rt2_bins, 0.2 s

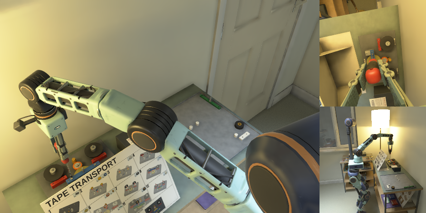R 627 272 252, 1 0 -100, 100 8 1, 31. Base. Camera -60 420 1056, 55 -46 -70, -65 -76 0

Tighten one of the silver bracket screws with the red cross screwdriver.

0 128 130 132 128 128 131 214 128 128 128
